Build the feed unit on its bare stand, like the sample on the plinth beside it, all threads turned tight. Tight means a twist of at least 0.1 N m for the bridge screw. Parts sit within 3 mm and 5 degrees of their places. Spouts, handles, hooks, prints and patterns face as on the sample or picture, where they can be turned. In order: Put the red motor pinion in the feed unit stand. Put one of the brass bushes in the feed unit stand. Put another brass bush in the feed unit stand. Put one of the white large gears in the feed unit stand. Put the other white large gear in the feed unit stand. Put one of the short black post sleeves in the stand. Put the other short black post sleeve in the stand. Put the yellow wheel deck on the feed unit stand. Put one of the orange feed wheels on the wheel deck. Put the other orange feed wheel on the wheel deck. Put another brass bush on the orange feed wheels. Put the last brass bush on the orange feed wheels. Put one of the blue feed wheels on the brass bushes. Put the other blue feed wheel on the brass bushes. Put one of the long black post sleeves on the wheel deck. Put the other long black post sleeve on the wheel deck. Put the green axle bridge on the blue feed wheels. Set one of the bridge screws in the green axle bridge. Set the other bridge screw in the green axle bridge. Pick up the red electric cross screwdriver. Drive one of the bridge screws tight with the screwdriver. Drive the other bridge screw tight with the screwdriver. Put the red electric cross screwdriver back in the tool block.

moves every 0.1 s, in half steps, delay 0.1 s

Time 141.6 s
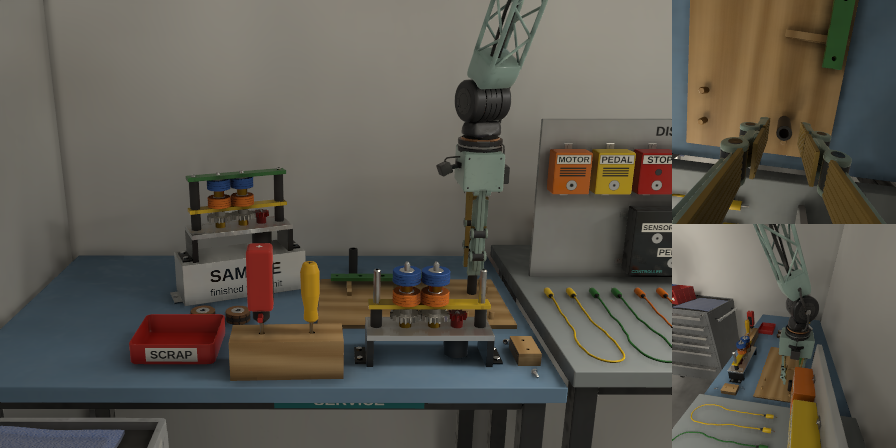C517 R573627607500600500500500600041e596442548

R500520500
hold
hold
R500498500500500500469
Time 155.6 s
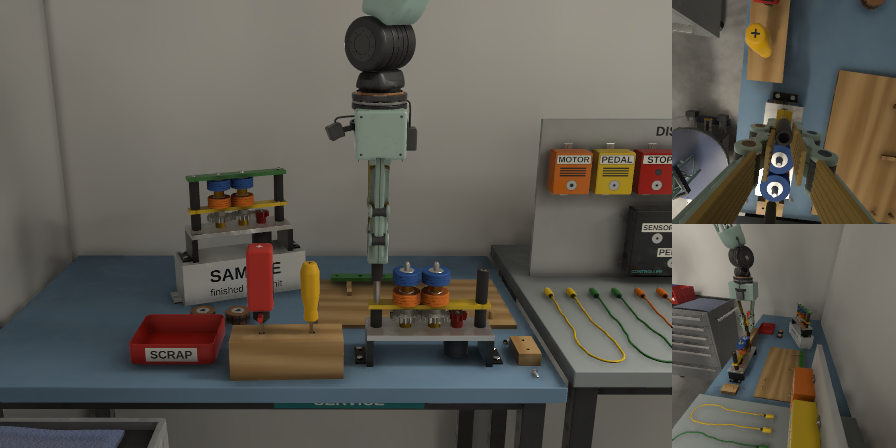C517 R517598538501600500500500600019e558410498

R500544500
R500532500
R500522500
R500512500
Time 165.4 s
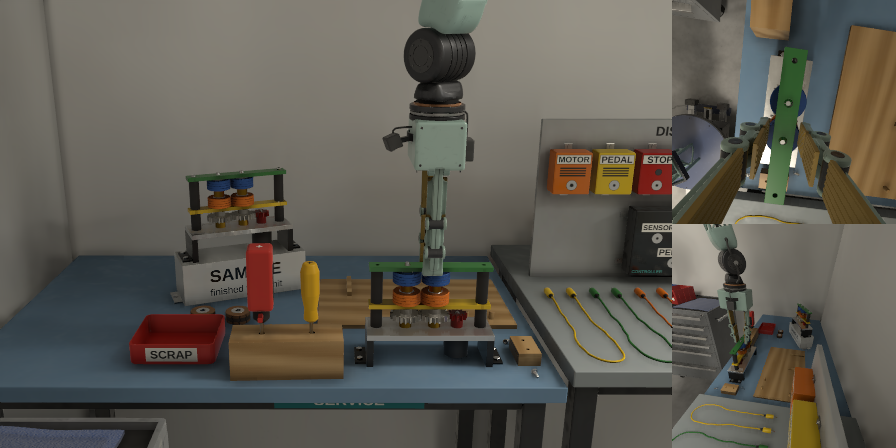C517 R540599538500600500500500600040e570405504

R500472500
R506454500500508500500
R515444505500520500500
R524450511500528500483
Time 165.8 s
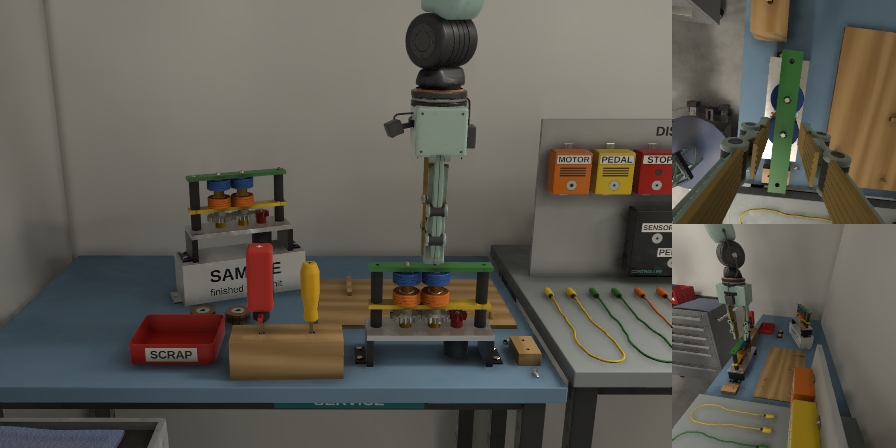C517 R542590538500600501507499600040e575398500

R529466511499534499500
R531482509499538499500
R532492511499538499500
R532494511500536500500
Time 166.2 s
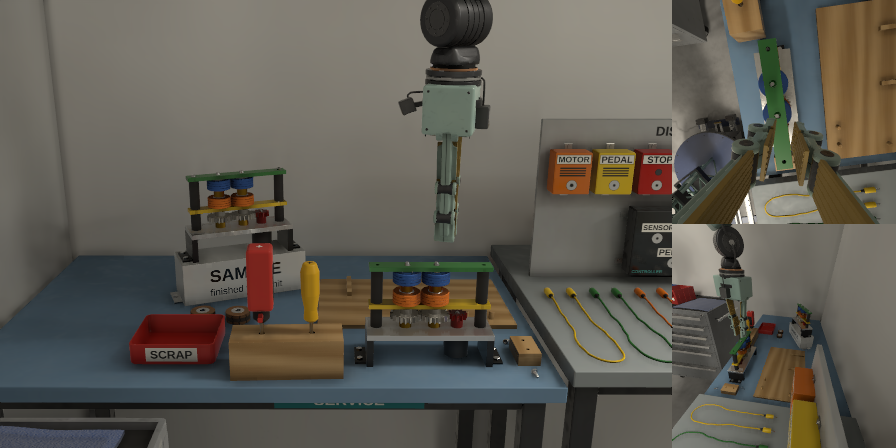C517 R549585541500600500537500593023e581394500

R531498512500536500500
R529500511500538500500
R531502512500538497500
R531506512500536497500
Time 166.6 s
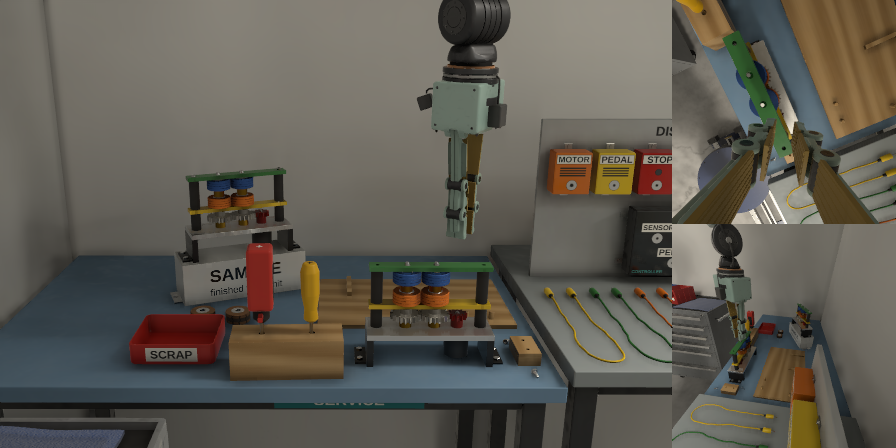C517 R555585543499600500559500581023e585393502

R529510511500536500500
R532512511500536500500
R532514511501536499500
R529516511501538499500
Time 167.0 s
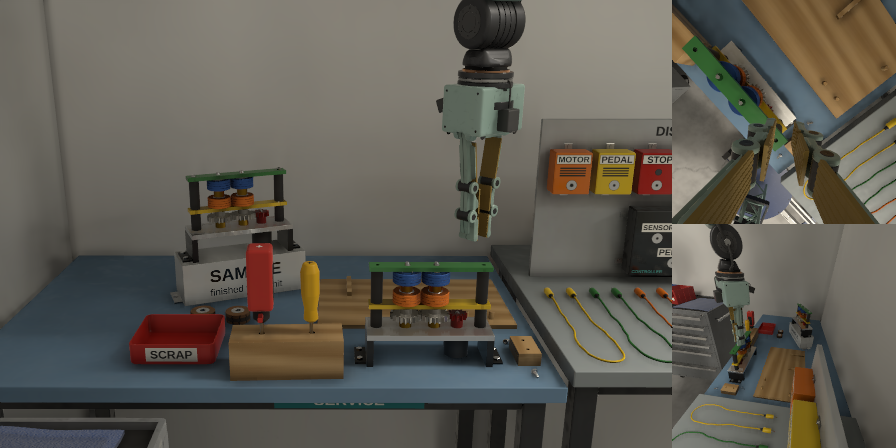C517 R562587545499600500579500562023e589395505

R531520512499538499500
R531524512499536499500
R529528511501536499500
R531532509501536499500
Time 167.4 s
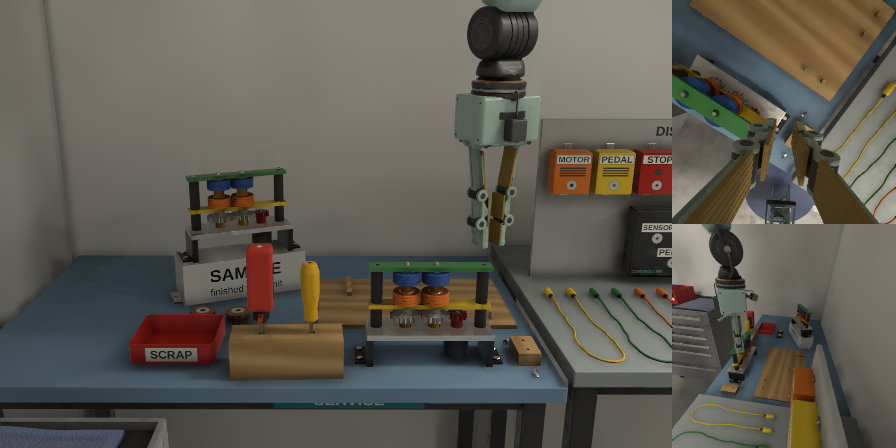C517 R568592548500600500593500537023e591398511

R532538511500536500500
R531550512500538500500
R532560511501538499500
R528574509501534499500
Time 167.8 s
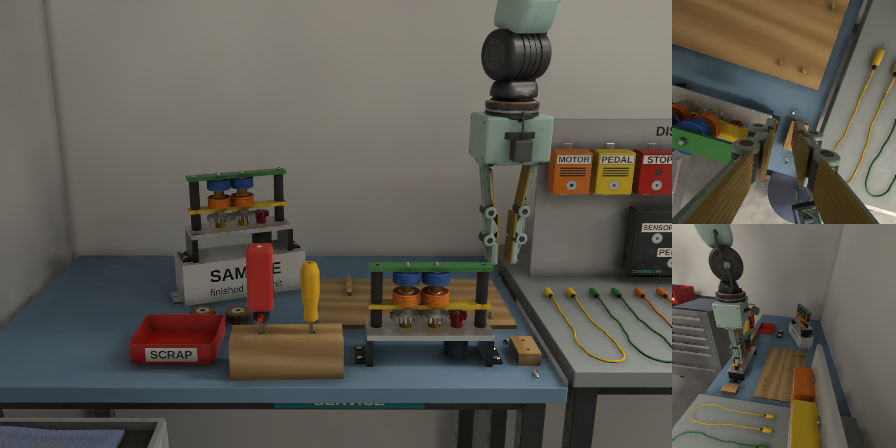C517 R575603550500600500600500509023e592406520

R525592509501528499500
R518602508501520499500
R508600503503512500500
R503580500
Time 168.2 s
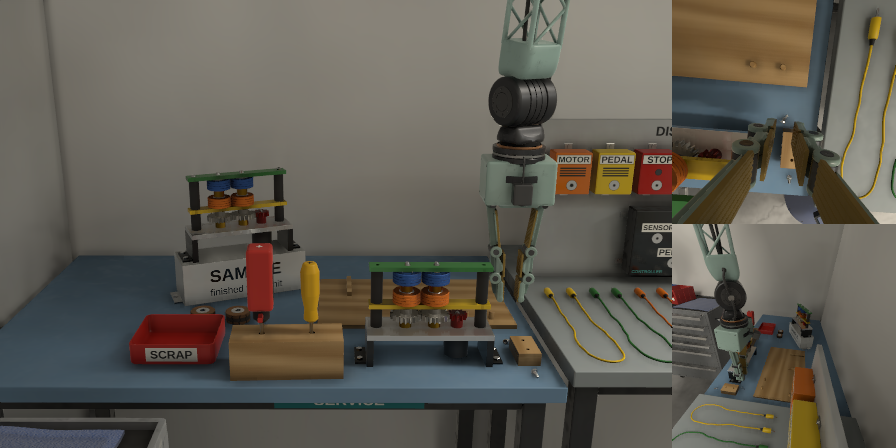C517 R579624552500600499600499493023e589423533

R501554501
R499528501
R500512500
hold
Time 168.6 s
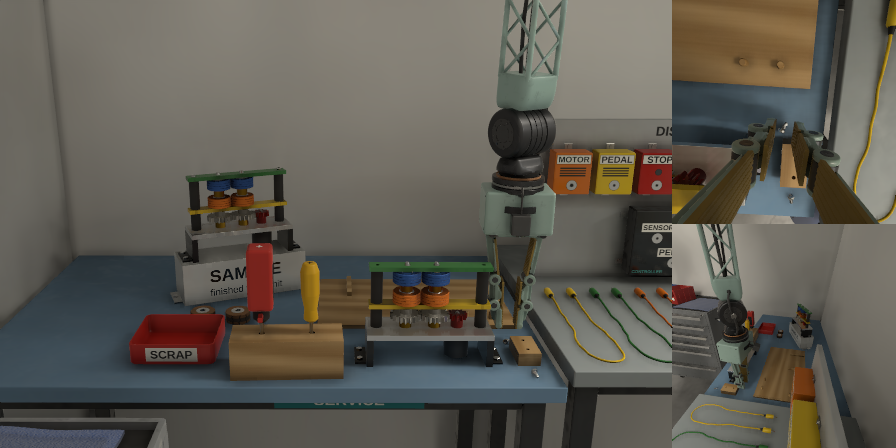C517 R579632552500600500600500493023e587430537

hold
hold
R499512501
R499526501
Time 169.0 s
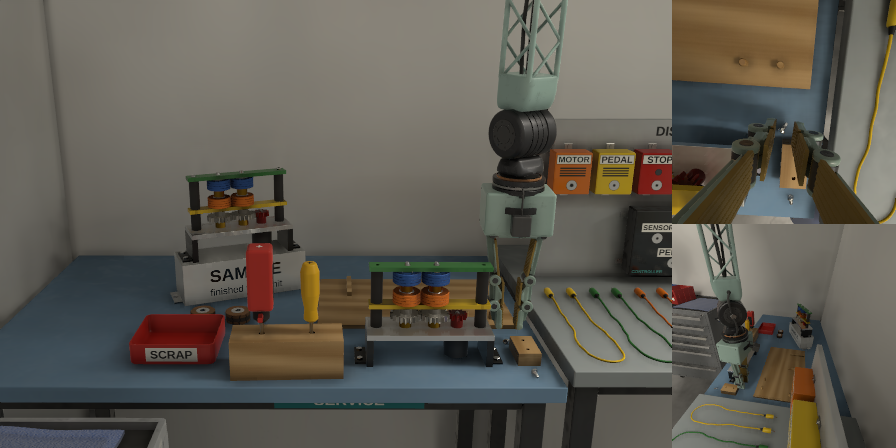C517 R579633552500600500600500493023e586431537

R499536501
R499536499
R500526500
R500516500500500500500
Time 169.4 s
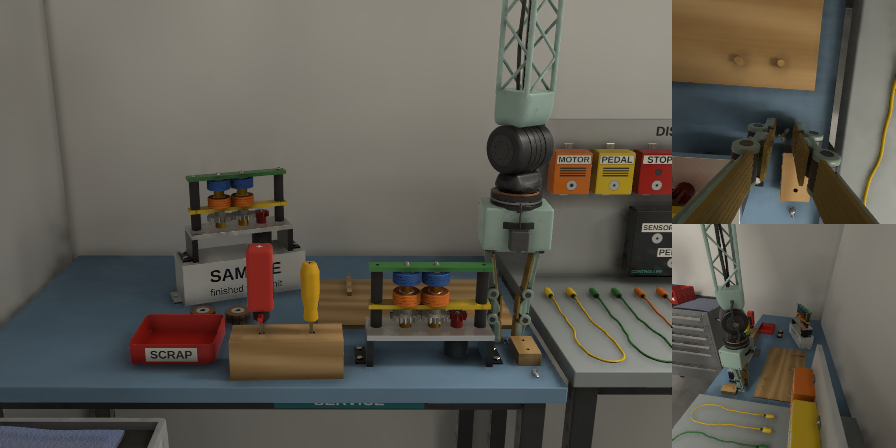C517 R579640552500600500600500493023e585438541

R500506500
R500504500
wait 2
R500502500
R500500500500500500490
R500500500500500500490
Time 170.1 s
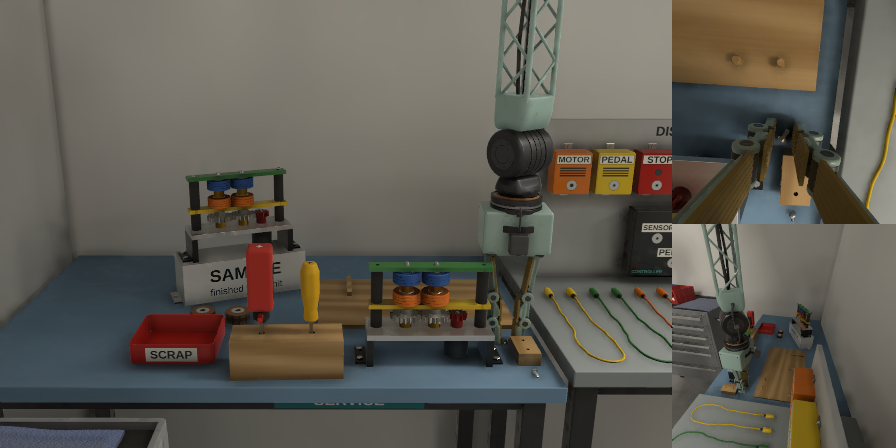C517 R579640552500600500600500493023e585438541

R500500500500500500490
R500500500500500500486
hold
hold
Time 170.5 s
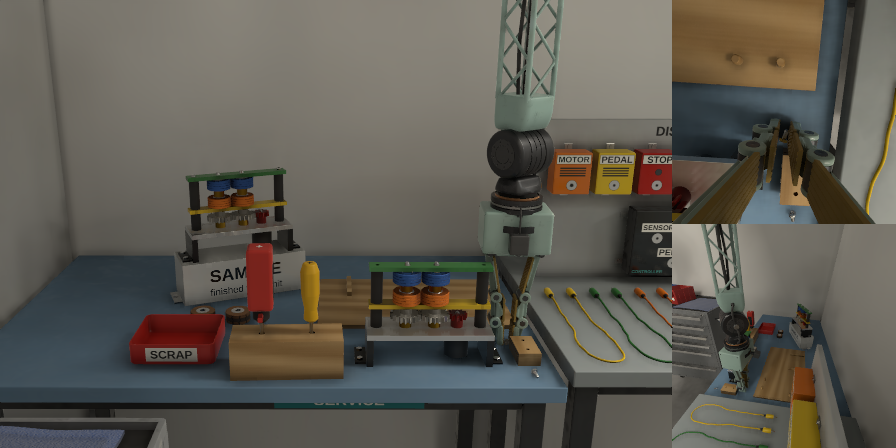C517 R579640552500600500600500493010e585438541

hold
hold
hold
hold
R500484500
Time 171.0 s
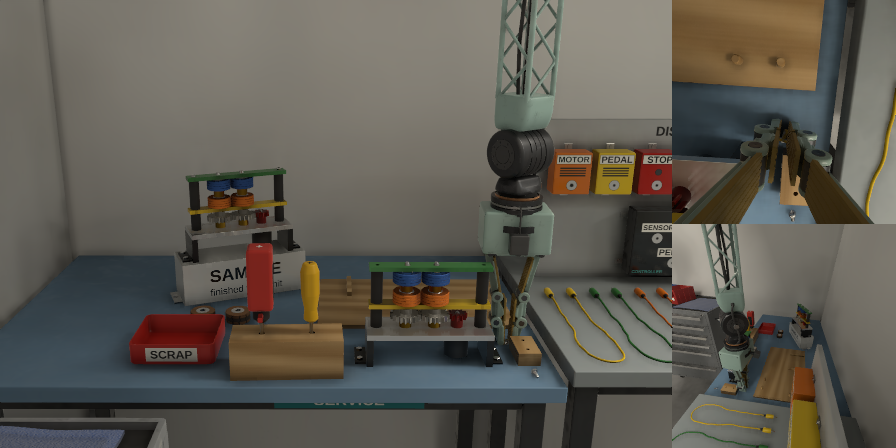C517 R579640552500600500600500493009e585438541

R500468500
R499454499
R500454500
R501462504499492499500
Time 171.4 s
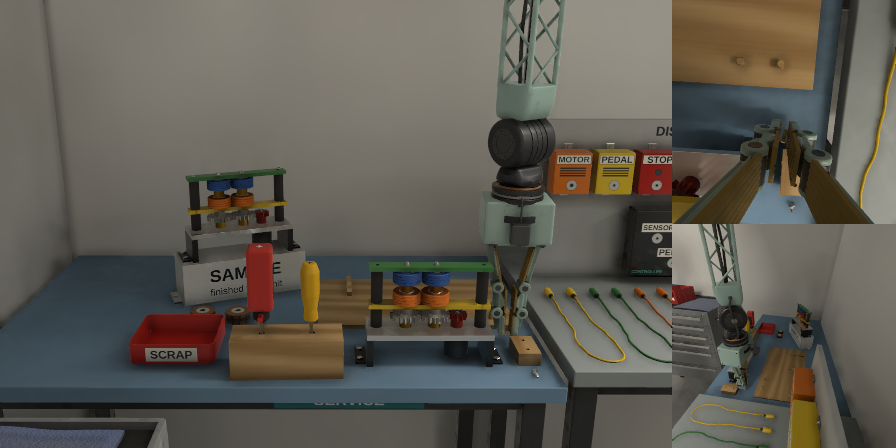C517 R579633552500600501600500493009e587430537

R504480510499484499500
R505506517500476500500
R506526521499468501500
R506534521500468500500
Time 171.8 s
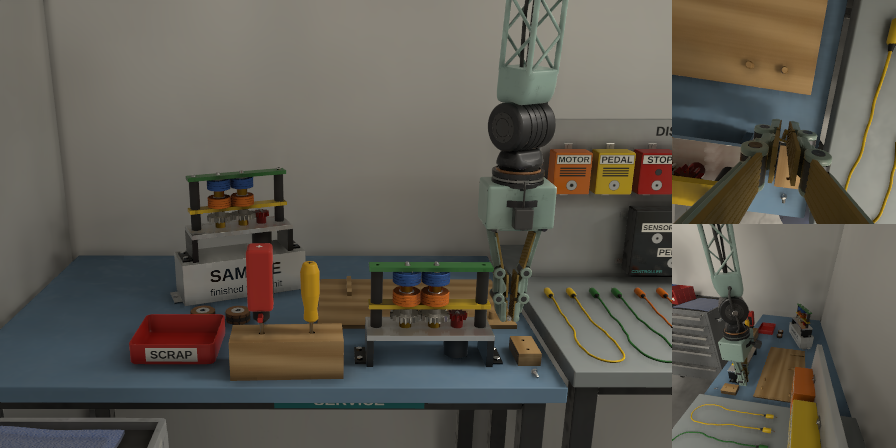C517 R580631554500600500600500507009e588431538

R507532519501472501500
R505526511501480501500
R503522509501488501500
R500516503500494500500
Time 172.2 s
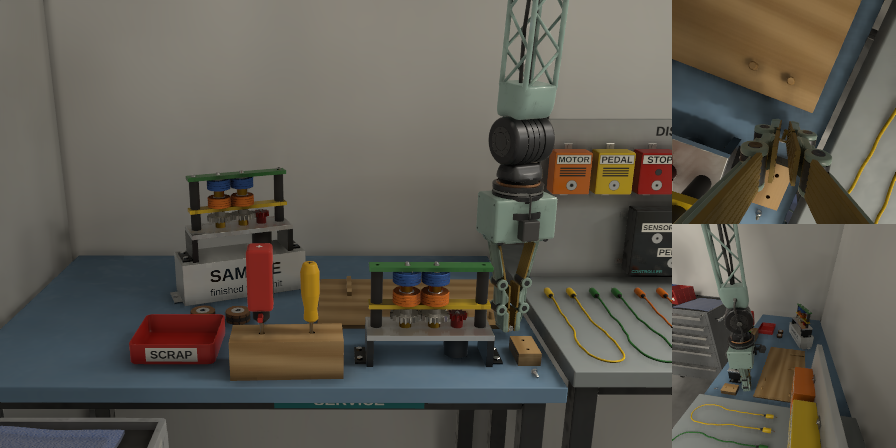C517 R581637558500600500597500525009e589436542

R500510500
R500508500
R500508500
R500506500
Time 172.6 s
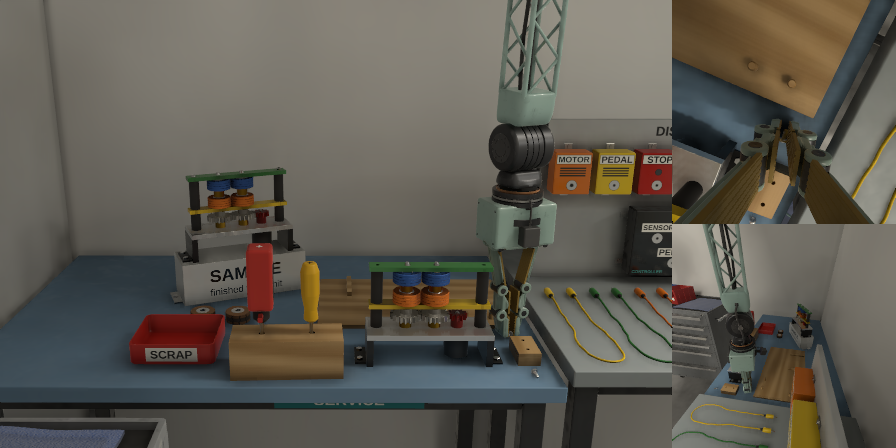C517 R581640558500600500596500527009e589439543

R500502500500500500513
hold
hold
hold
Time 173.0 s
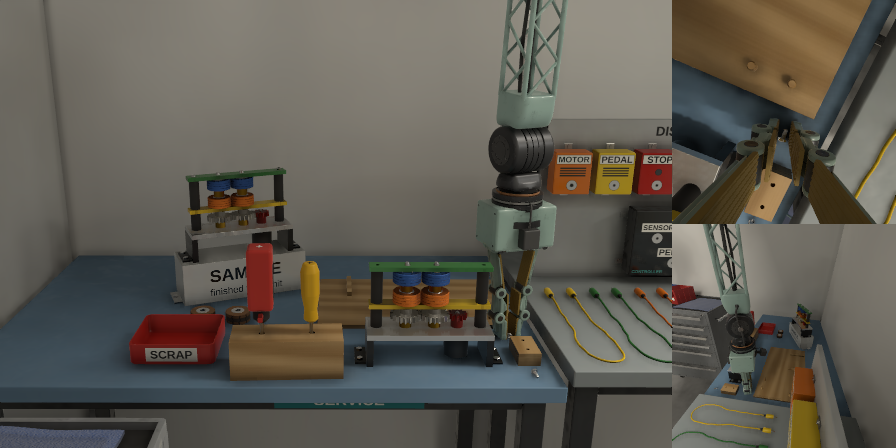C517 R581640558500600500596500527022e588439543

hold
hold
hold
hold
R500486500500500500497
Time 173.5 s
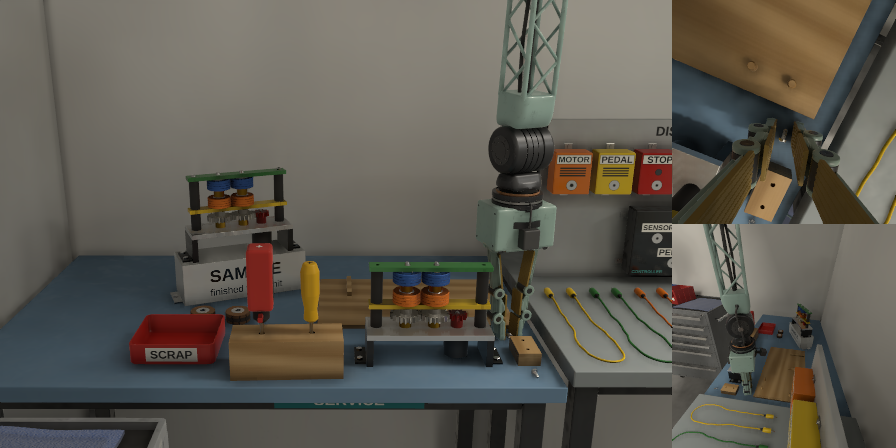C517 R581640558500600500596500527022e588439543

R500474497500502500500
R502472490500512500500
R503482483500522500500
R503490480500526500500
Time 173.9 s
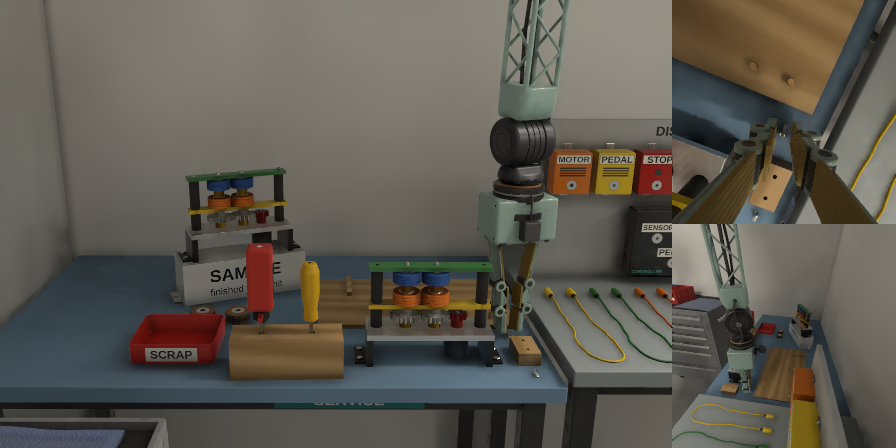C517 R581636557500600500598500521019e589434540

R503492480500524500500
R502498487500516500500
R500502492499510499500
hold
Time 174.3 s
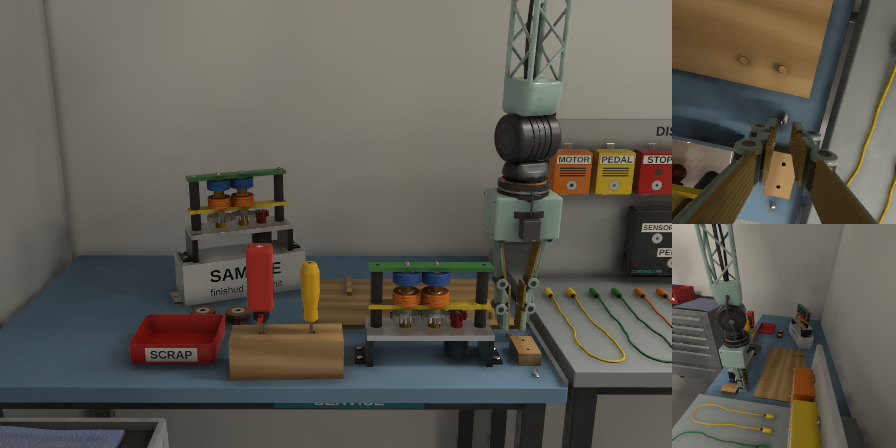C517 R582634553500600500600500506019e589433539

hold
R501500499500500500500
hold
R500500500
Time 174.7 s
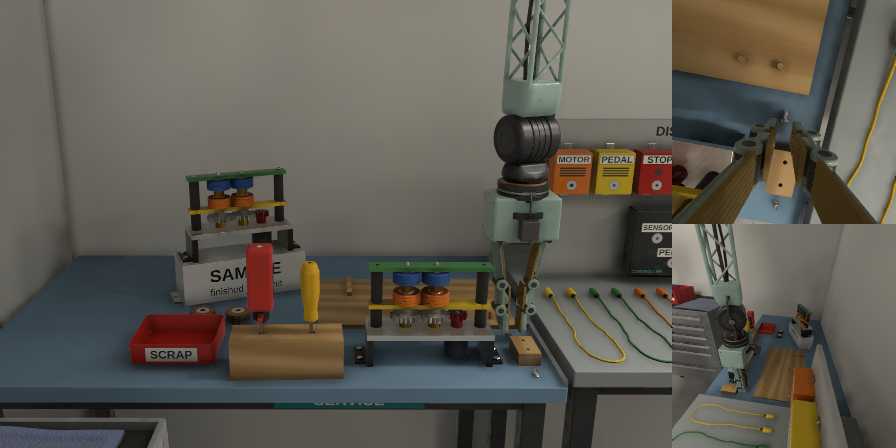C517 R582635553500600500600500504019e589433539

hold
R500510500500496500500
R501520499500494500500
R501526499500492500500
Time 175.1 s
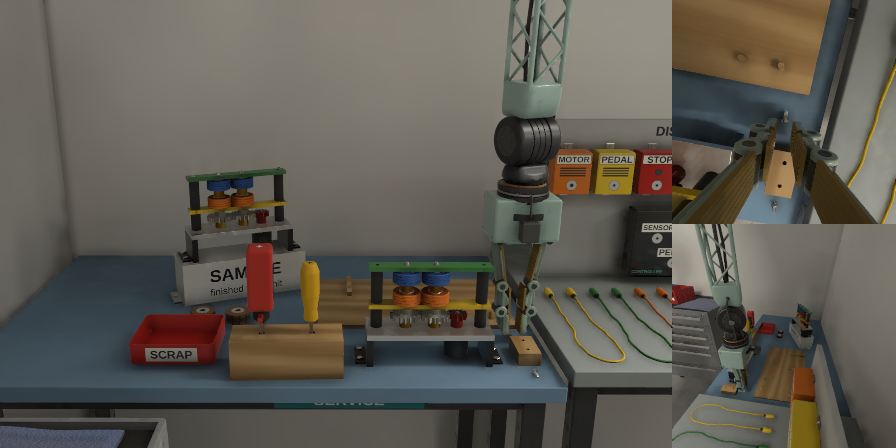C517 R582637553500600500600500507019e588435540

R500524500500492500500
R499518499
R500512500
R500504500
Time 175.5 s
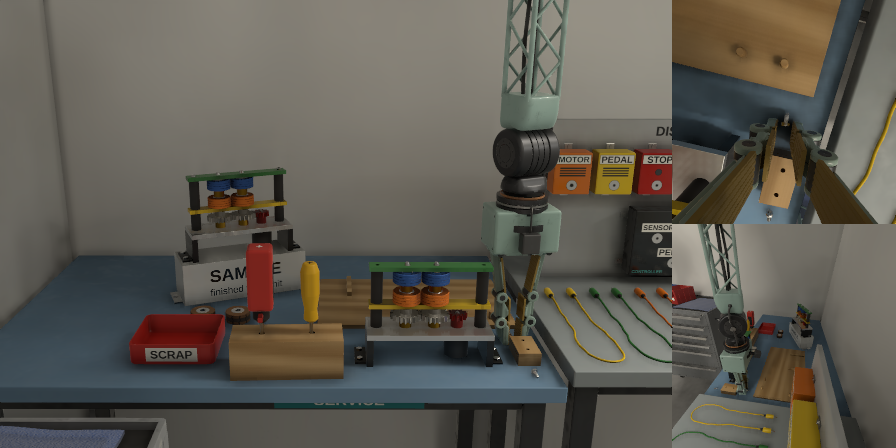C517 R582640553500600500599500510019e587438542

hold
hold
R500502500
R500500500500500500490
R500500500500500500490
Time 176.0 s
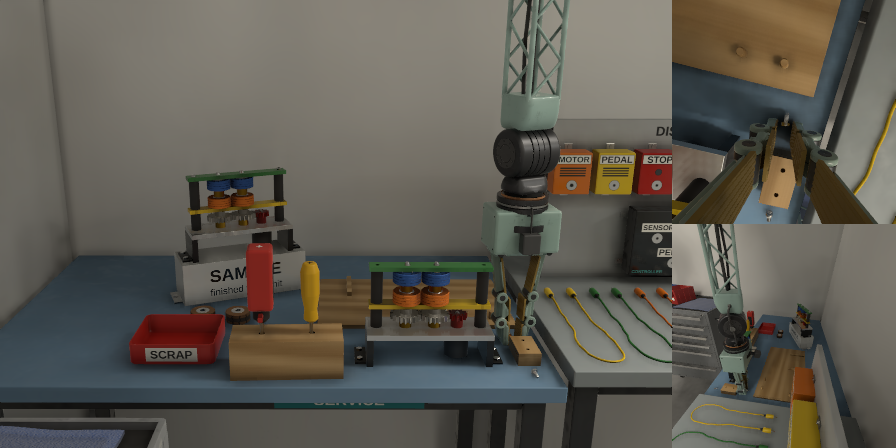C517 R582640553500600500599500510018e587438542

R500500500500500500491
R500500500500500500495
R500500500500500500495
R500500500500500500495
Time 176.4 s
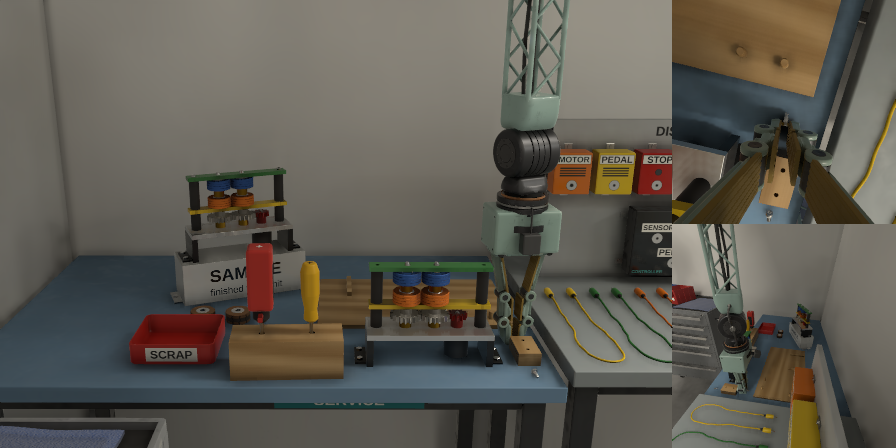C517 R582640553500600500599500510009e587438542

hold
hold
R500484500
R500466500
R501450499
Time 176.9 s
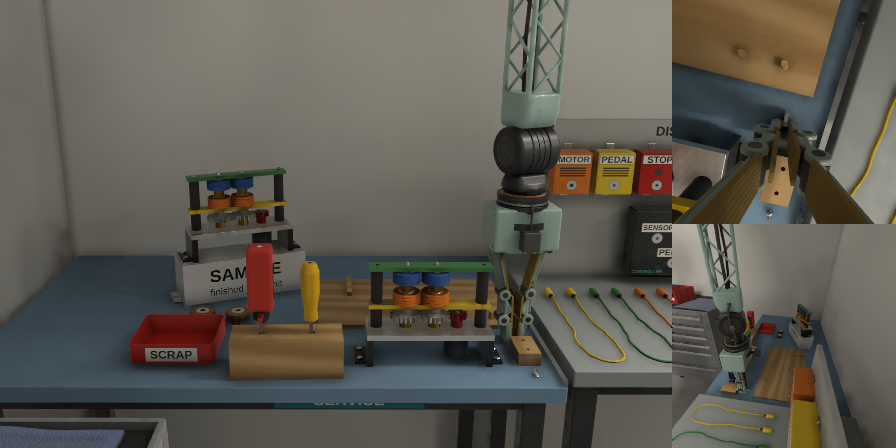C517 R582637553500600500599500510009e588435540

R500440500
R500422500
R499408499496498498500
R494404494487492498500
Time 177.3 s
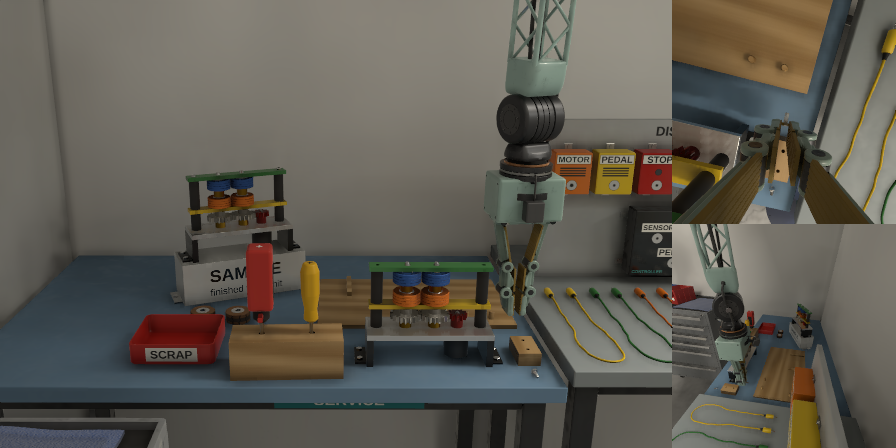C517 R582621552500600500599500511009e592420532

R487408493477486497500
R483426491470482495500
R480446491468480492500
R480460491466480491500
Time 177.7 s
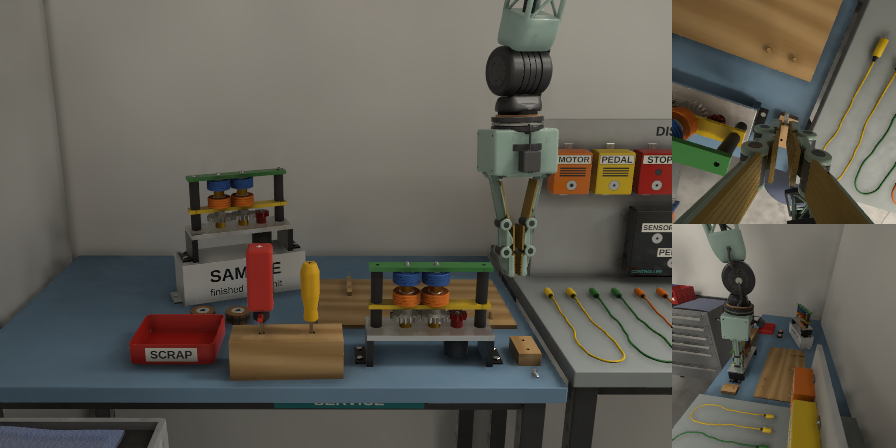C517 R579604550504598483597500523009e594411526

R482466490466480491500
R483472491469478491500
R482478490469478491500
R481480488469480488500
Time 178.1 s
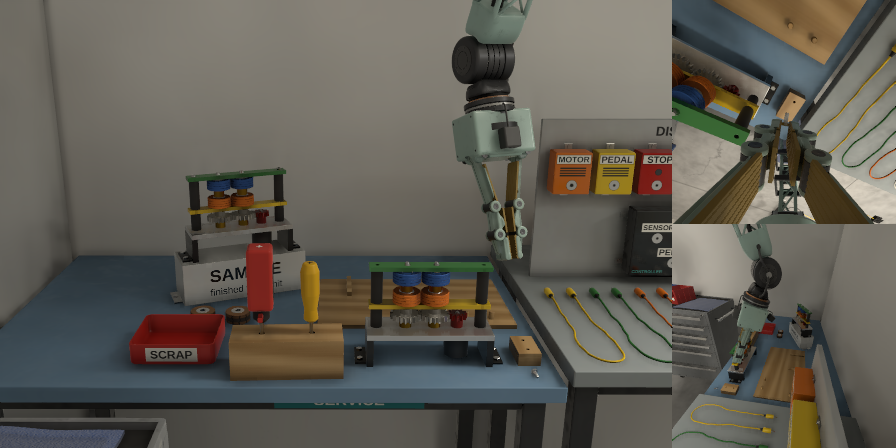C517 R575597548515592463592500539009e589416528

R483484488471480486500
R483486491471478484500
R482488490471478484500
R482490490472478482500
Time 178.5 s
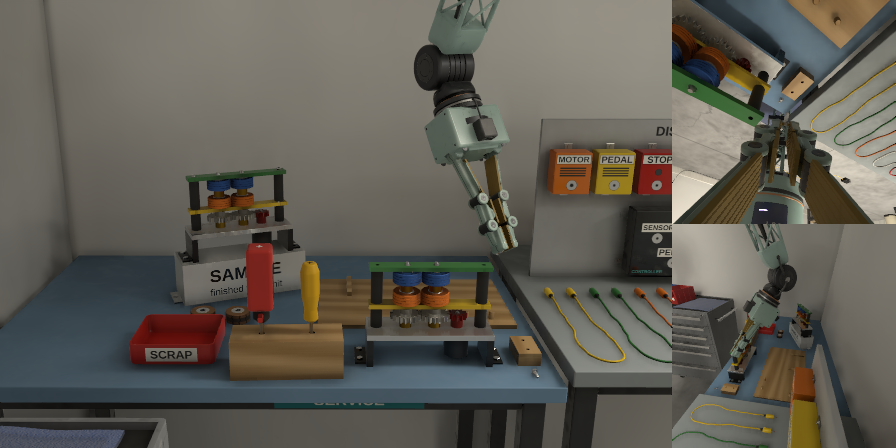C517 R571593546531580449585500552009e579428531

R483490488474478481500
R483490488472478479500
R482494490474478478500
R482496490475480477500
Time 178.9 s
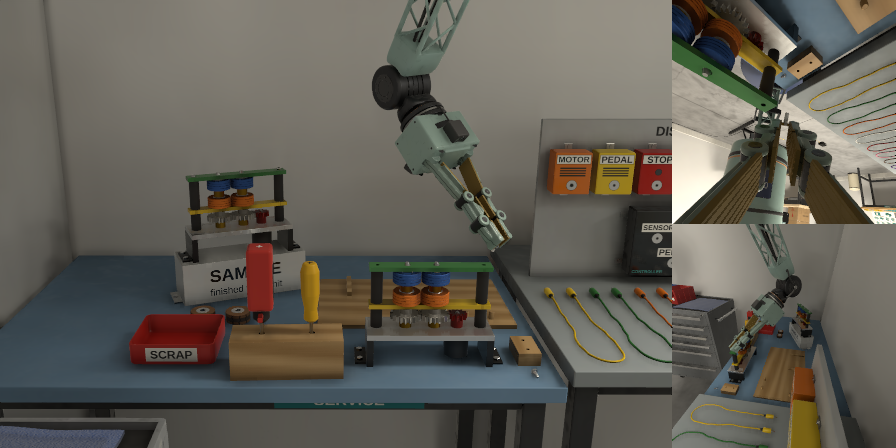C517 R568590544550565442576500565009e567442533

R483498488475478477500
R485498490477478475500
R483500488478478474500
R483502488478478474500
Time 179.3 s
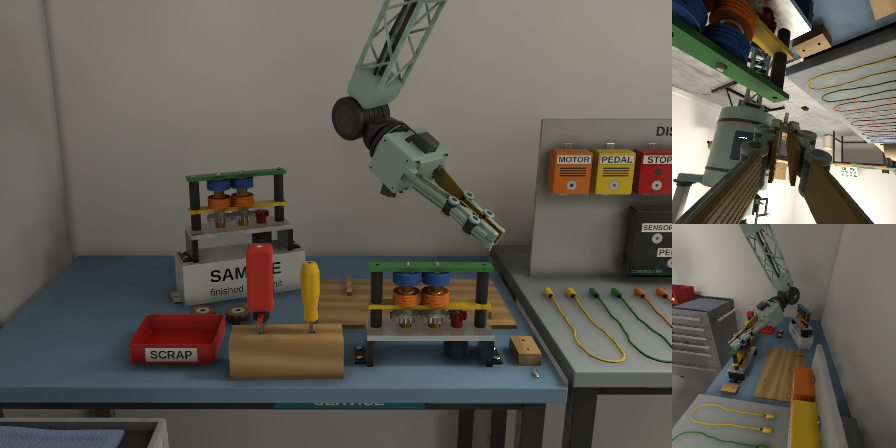C517 R564589542568546443565500576009e554459532

R482506490480478473500
R483510491481478474500
R486514491482480475500
R492522491489488483500
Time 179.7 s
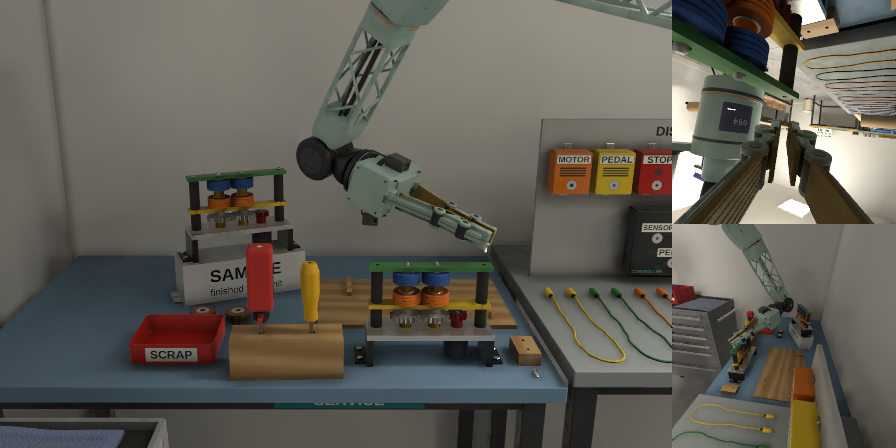C517 R561590540582526449553500585009e542477528

R497528494495494491500
R500520497497498497500
hold
hold
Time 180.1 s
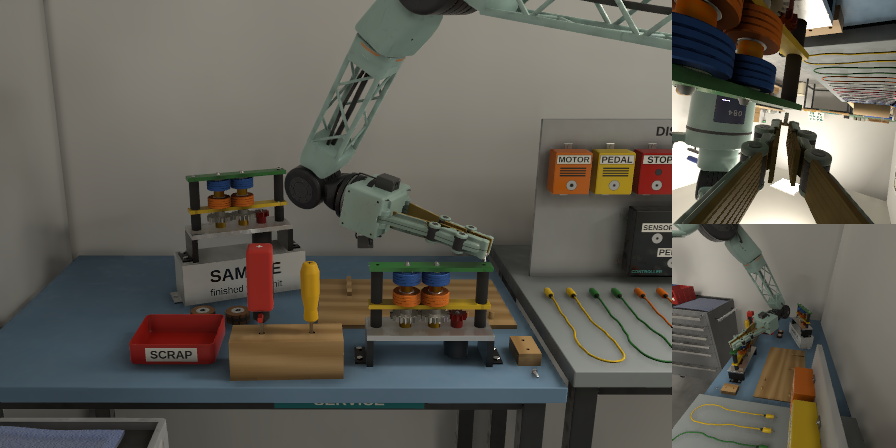C517 R560594540585521451550500586009e540484528

R500500500501500501500
R500502500
R500504500
R503508500
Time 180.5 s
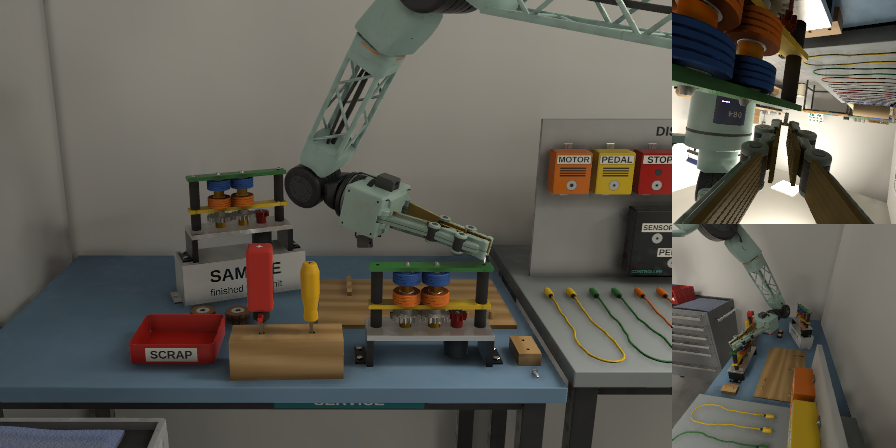C517 R560594540584521451550500586009e540484528

R503510500
R500510500
hold
hold
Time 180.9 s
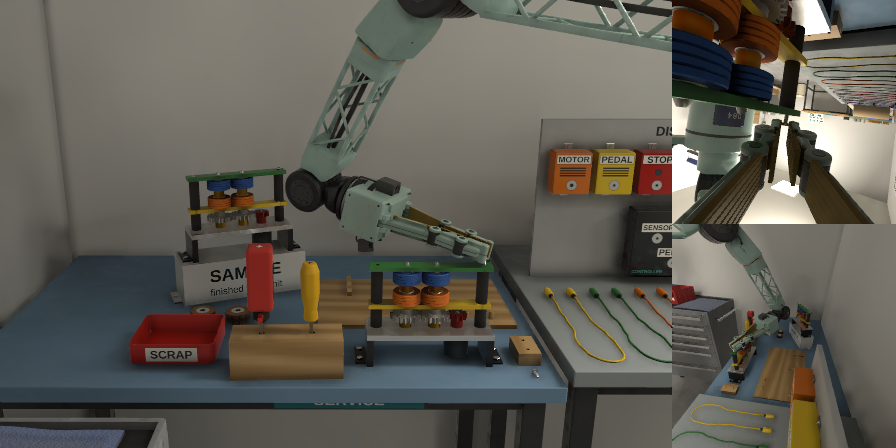C517 R560596540584521451550500586009e540486528

hold
R500504500
R500508500
R500510500
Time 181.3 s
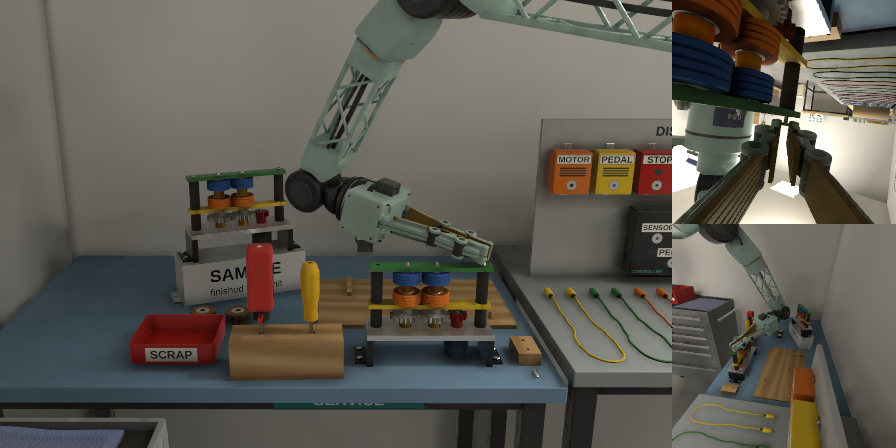C517 R560597540584521451550500586009e540486528

R500508500
hold
R501504501
hold
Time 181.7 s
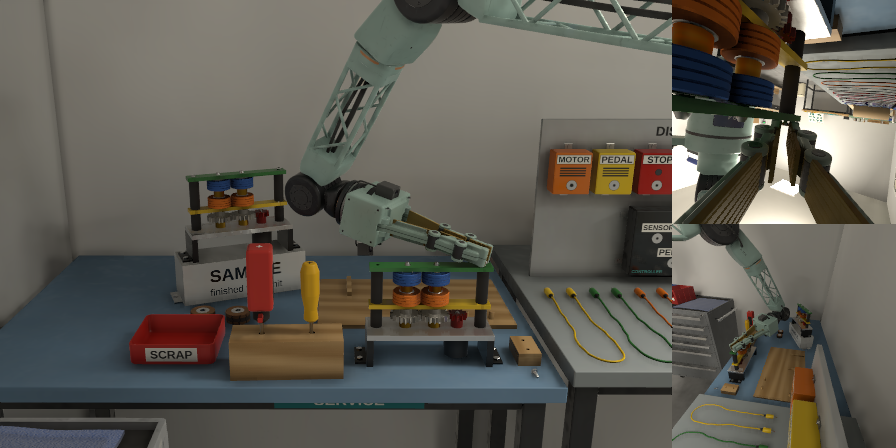C517 R560597539584521451550500586009e540487528

hold
R501502501
R501500501501500501515
hold
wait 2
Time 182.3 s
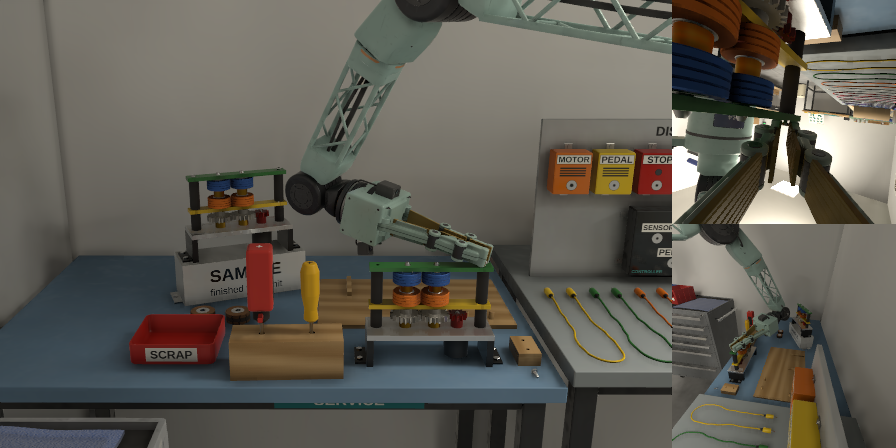C517 R560597540584521451551500586018e540487528

hold
hold
R499498499
R499490499500498500500
R500482500497496503500
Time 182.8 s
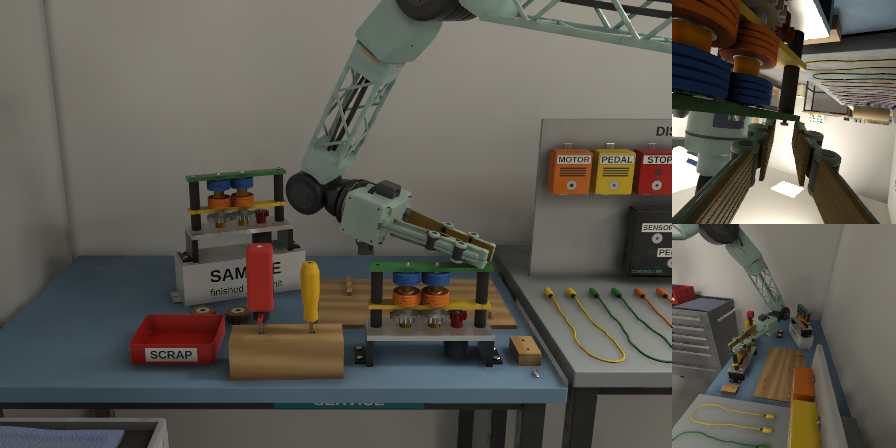C517 R560597539584522451550500586024e540486528

R501482501494490511500
R501488501492484518500
R501492501489480524500
R503494503489478527500
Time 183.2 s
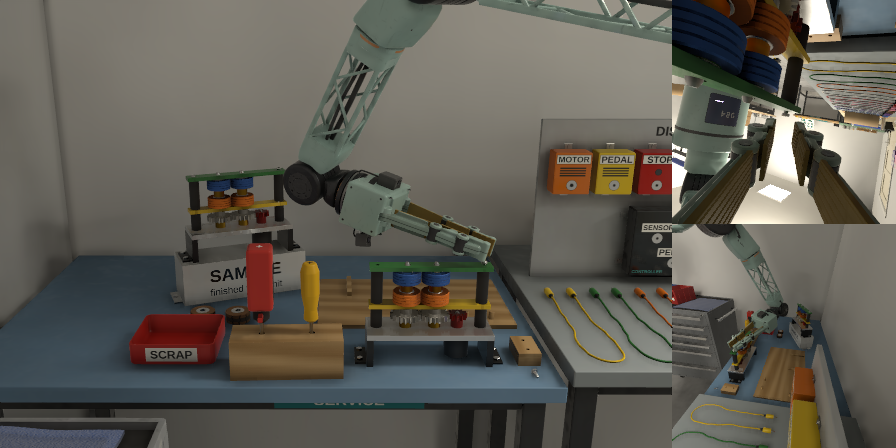C517 R561594539586527457542509590024e539476524

R504494507488478528500
R503496506488478528500
R505498509488478528500
R507498507487478527500
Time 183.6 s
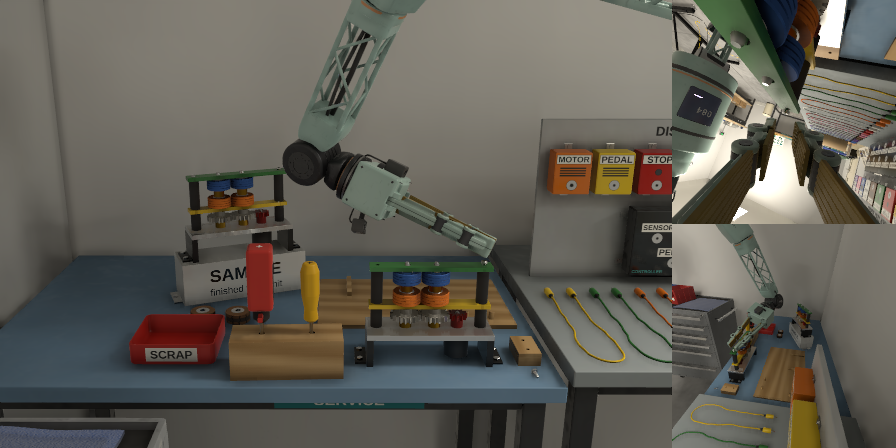C517 R562593541585542469521526594024e539462519

R510500507487478527500
R510504510487478527500
R510502510485478528500
R512504510485480528500
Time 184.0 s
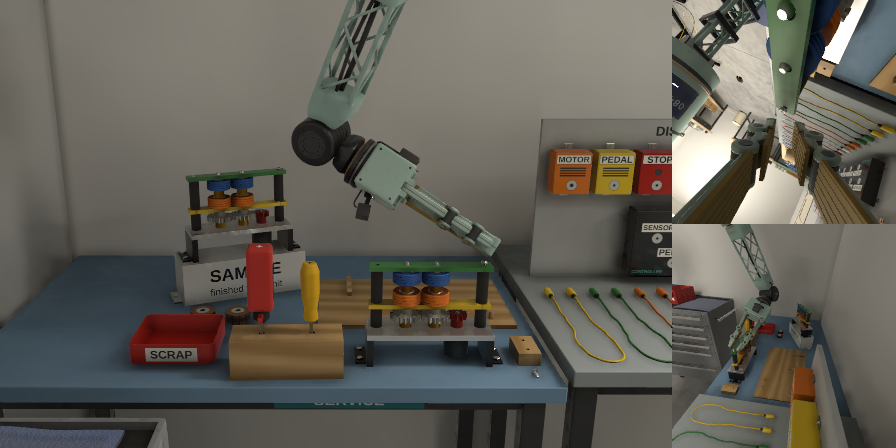C517 R564594543581553477502538593024e543449516

R514506509488480528500
R514506509488478528500
R514506509487478527500
R517510509485480528500
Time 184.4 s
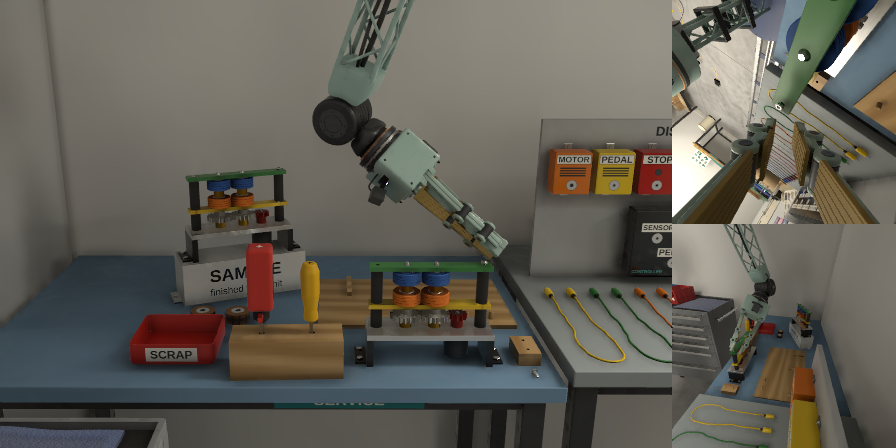C517 R567595544573566483479546586024e549437515

R517512509485480528500
R518510505488480528494
R518510505488480528500
R521512505488478528500
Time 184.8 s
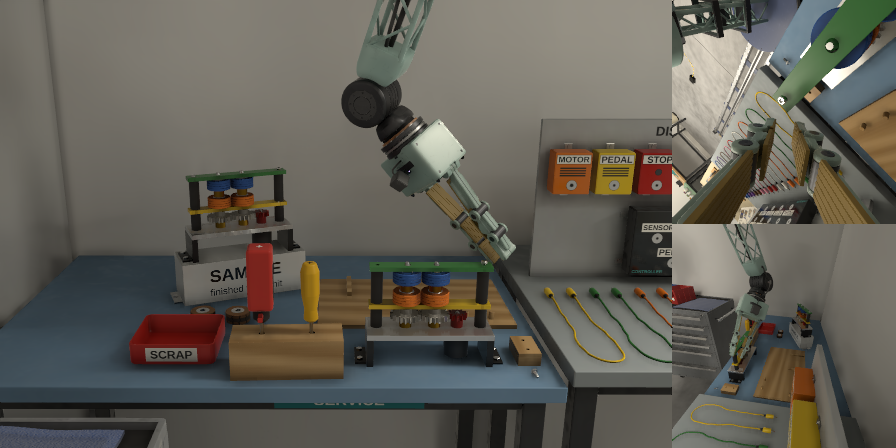C517 R571598546562578486457548576019e558428516

R521514502488478528500
R523514498488480528500
R524516496489480529500
R526518495489478529500
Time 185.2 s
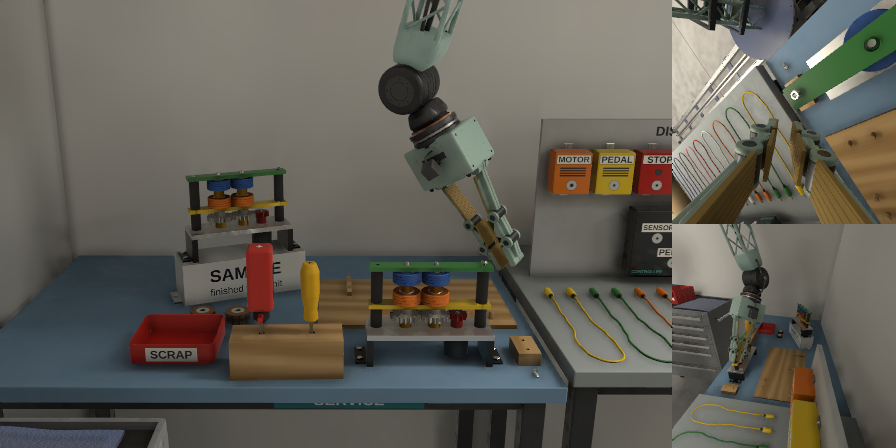C517 R576601546547587487436544563018e569420517

R523518489491478528500
R522522488491478528500
R520524484494478528500
R522526479495476527500
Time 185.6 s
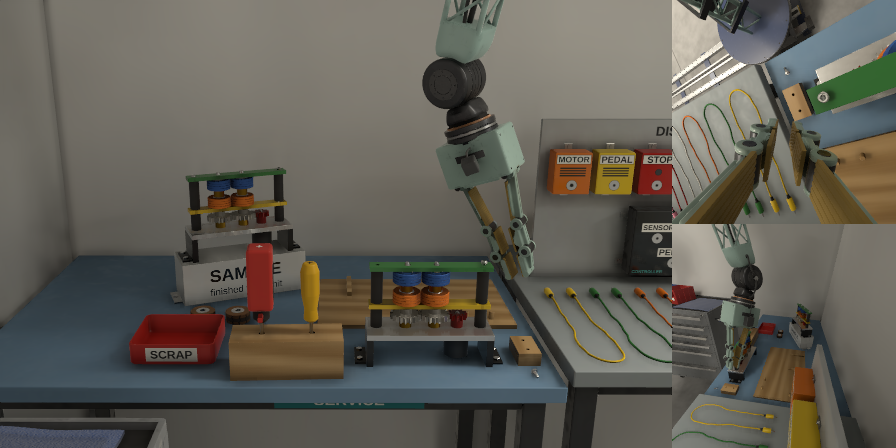C517 R580606544531594488418533547018e579415520

R518530475495474527500
R514534471496474525500
R511538468501474524500
R505544462502472523500
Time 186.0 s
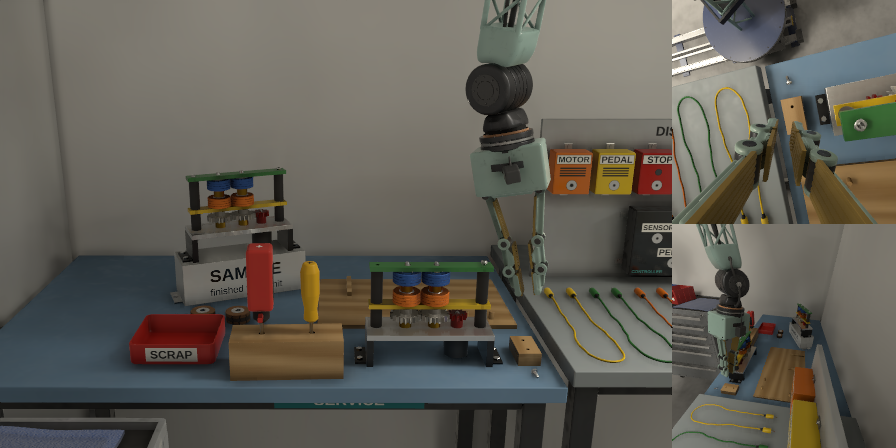C517 R584613538515598490406517529018e585415524

R504550458502470520500
R501556458505468517500
R498554460507472513500
R500550462507474507500
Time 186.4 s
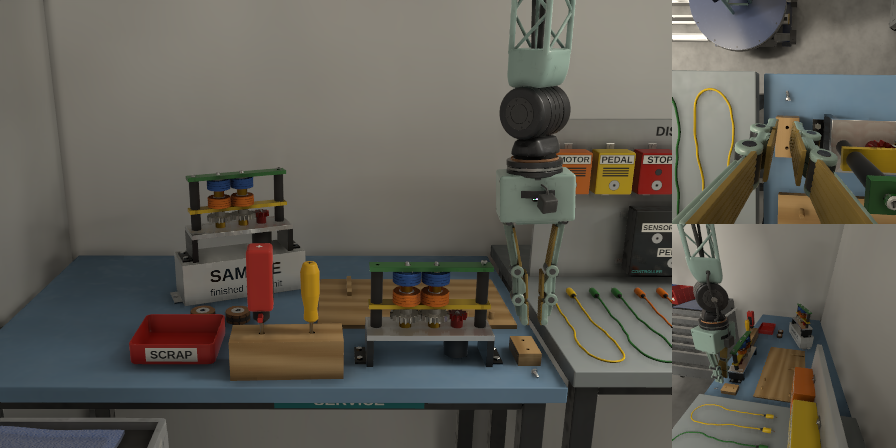C517 R584624529503600495400503506018e584422530

R501542469507480504500
R501532477506484503500
R500518489
hold
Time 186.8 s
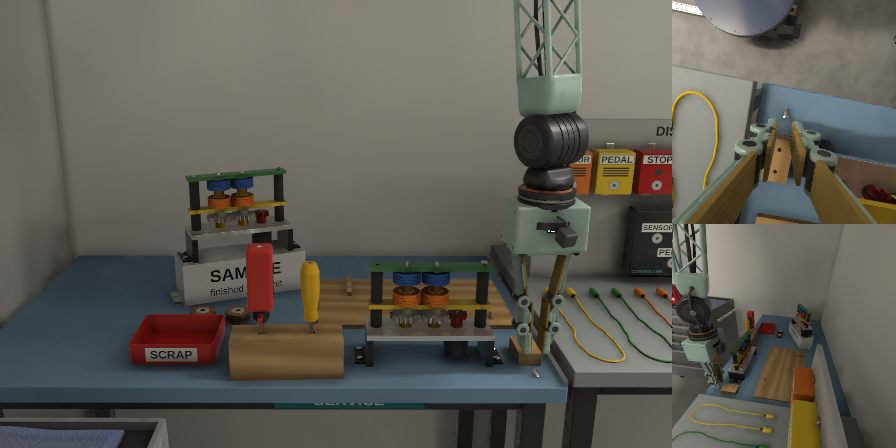C517 R584632524500600500400500492018e579430532

hold
hold
hold
R500512500
